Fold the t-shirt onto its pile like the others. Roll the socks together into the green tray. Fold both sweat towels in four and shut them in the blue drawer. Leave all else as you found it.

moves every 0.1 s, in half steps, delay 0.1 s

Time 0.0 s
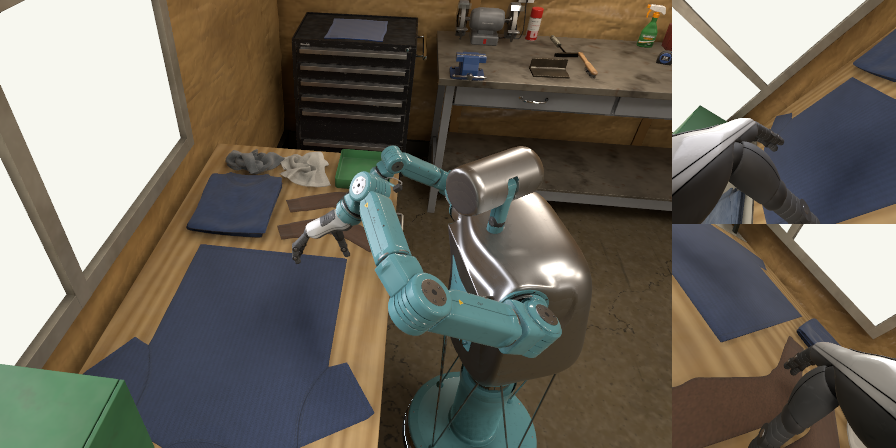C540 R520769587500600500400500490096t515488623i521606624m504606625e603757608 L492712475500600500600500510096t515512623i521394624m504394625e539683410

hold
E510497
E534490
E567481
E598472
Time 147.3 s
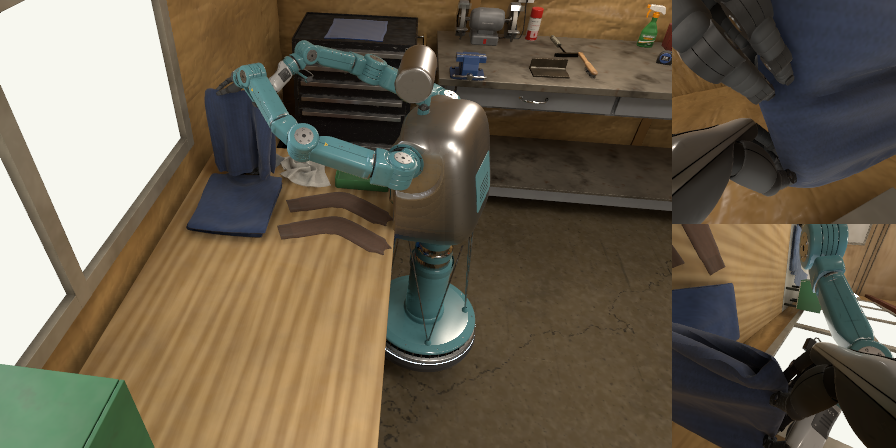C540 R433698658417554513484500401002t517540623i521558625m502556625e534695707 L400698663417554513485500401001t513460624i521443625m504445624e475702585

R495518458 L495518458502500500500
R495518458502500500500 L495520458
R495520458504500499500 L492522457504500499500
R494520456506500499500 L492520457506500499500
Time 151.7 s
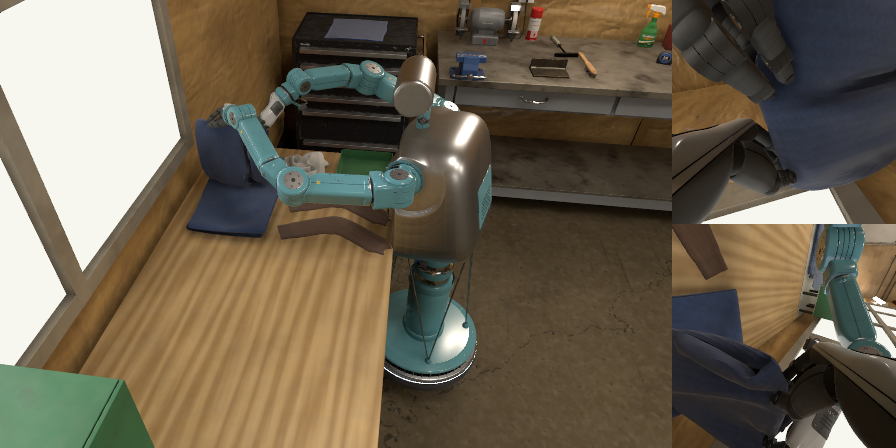C540 R429712629418554520485514402002t517540623i521558625m502556625e529691681 L396712634418554521484514402001t513460624i521443625m504445624e470715549

R508498539500502500500 L508498541e500490531 B495516502
R506498540 L506500540e502490530 B495516502
R505500538 L505500538 B496516502
R507500537 L505500538500502500500 B496516502
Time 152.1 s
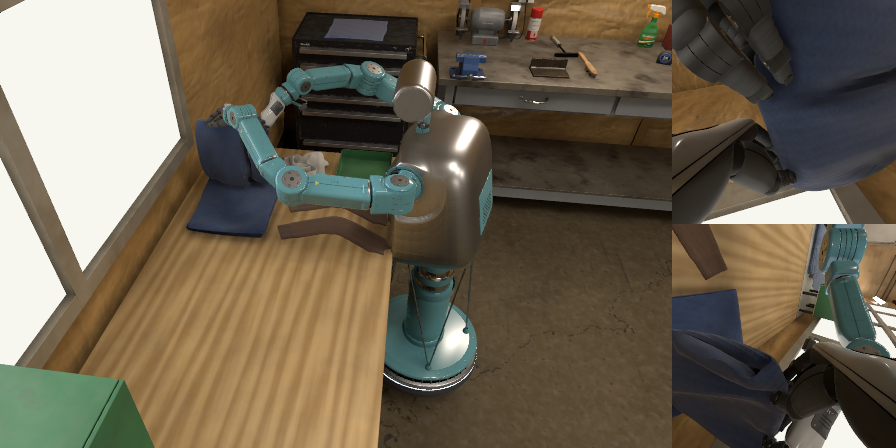C540 R429712629418554521484514402002t517540623i521558625m502556625e530692680 L396712634418554520485514402001t513460624i521443625m504445624e469714547

R507500535 L505500538 B495515502
R507498535500502500500 L507500535 B495514502
R506498533 L509498535 B496514501
R504500534 L507500535 B496514501
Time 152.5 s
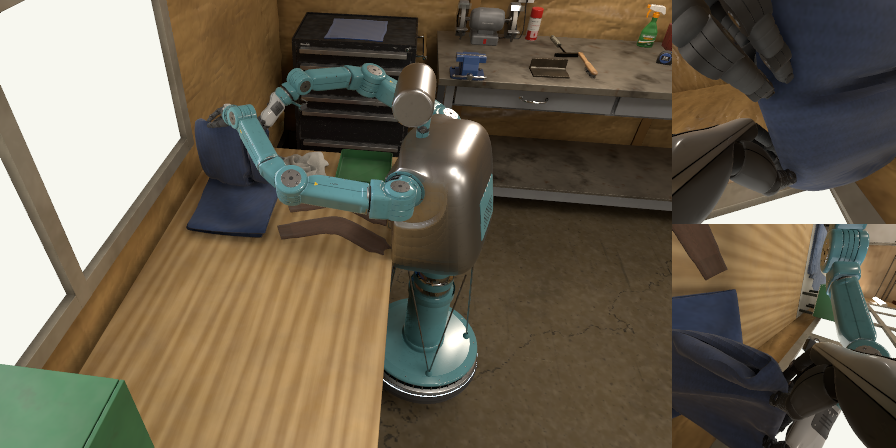C540 R429711628418554521484514402002t517540623i521558625m502556625e530692678 L396711634418554521484514402001t513460624i521443625m504445624e469713546

R504502532 L502502532 B496513502
R505500528 L503500528 B496512502
R507498525 L507498527500502500500 B497511501
R505500526500502500500e509494515 L505500526 B497510501
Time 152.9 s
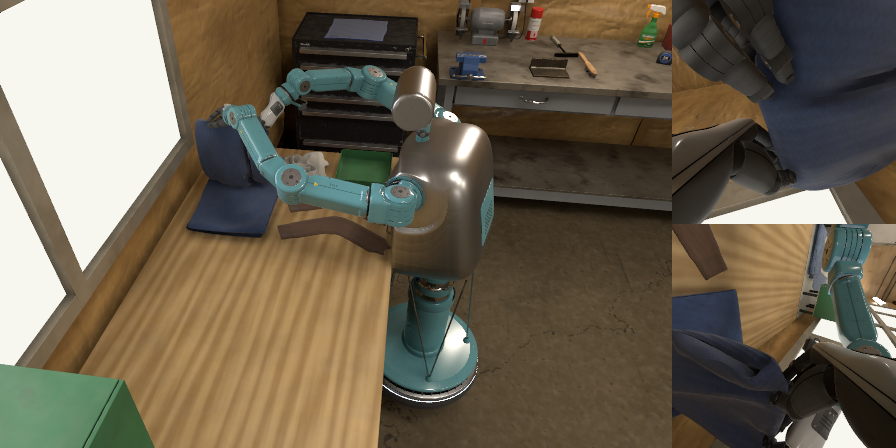C540 R429712628418554520485514402002t517540623i521558625m502556625e531694676 L396712633418554520485514402001t513460624i521443625m504445624e469712546

R504500524 L502500524 B497509501
R504498520 L504498520 B498508501
R505498515 L503498516 B498507501
R503500514 L503502516 B498506501
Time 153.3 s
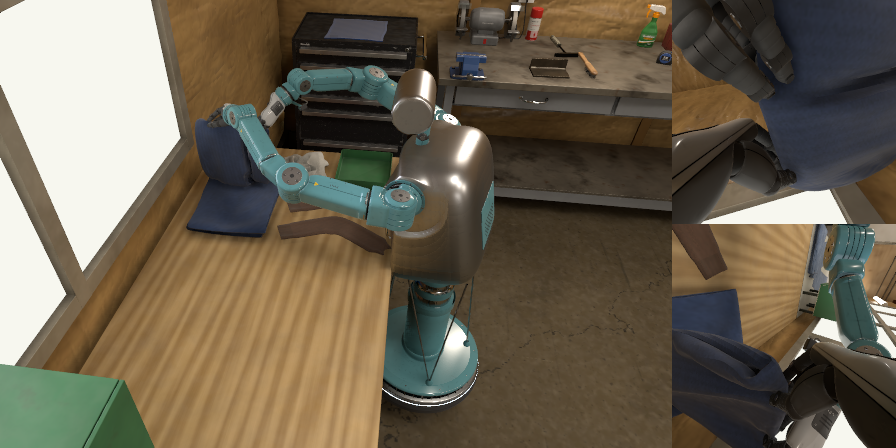C540 R429711628418554521484514402002t517540623i521558625m502556625e532693675 L396711634418554521484514402001t513460624i521443625m504445624e470711546

R502500512 L502502512 B498505501
R502500510 L502498510 B499504500
R501500506
R501500504 L501500504 B500501500
